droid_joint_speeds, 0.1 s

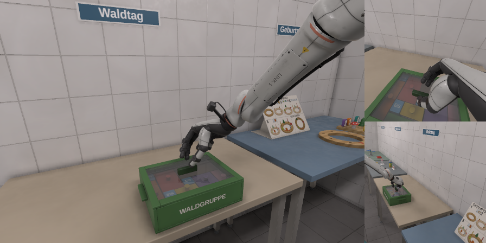R joints 6 17 111 59 38 -64, 672 107 1016, -2 50 -86, 100 7 2, 43, tips 22 33 176, 34 98 178, 10 98 178, -14 58 85, -31 55 77. Torso joints 536. Base. Camera 108 294 1329, 92 -27 -27, -29 -96 -3

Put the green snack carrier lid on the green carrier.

[0.02, -0.39, -0.03, -0.61, 0.25, 0.58, 0.47, 0.000, -0.056, 0.001, -0.002, 0.052, -0.003, -0.005, 0.054, 0.000, 0.001, -0.015, 0.025, 0.004, -0.002, 0.014, 0.000, 0.000, 0.000, 0.00]
